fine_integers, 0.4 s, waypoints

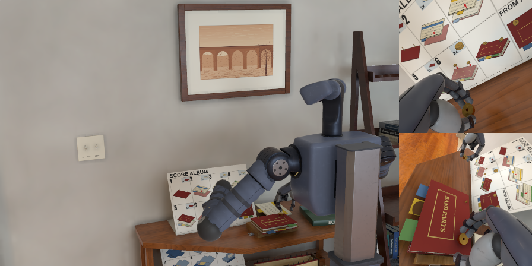R 465 -32 95, 0 0 -100, 33 94 0, 36, tips 15 22 124, 24 72 125, 6 72 125, -10 40 66, -21 39 59. L 470 326 81, 0 0 -100, -98 -18 0, 17, tips 15 -30 124, 24 -62 125, 6 -63 125, -10 -42 56, -22 -41 51. Base. Camera -1315 902 886, 94 -27 -20, -28 -96 -3
46529,-3217,9467,-5300,-30958,12,3552,1479,2174,12447,2370,7227,12545,621,7224,12527,-1027,3999,6562,-2130,3948,5913,46999,32567,8055,-24078,20117,23,1714,1523,-2995,12447,2398,-6167,12533,638,-6250,12534,-1034,-4192,5615,-2182,-4136,5066,0,0,0

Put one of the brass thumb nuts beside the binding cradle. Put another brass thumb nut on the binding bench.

48530,-1656,9950,-7456,-30528,27,3634,1484,2110,12449,2367,7232,12533,618,7250,12524,-1034,3998,6574,-2100,3951,5918,46496,36970,2846,-23918,20342,32,264,1637,-4131,12129,2284,-5676,12347,606,-5622,12302,-1010,-4178,5632,-2108,-4058,5112,1,0,-3
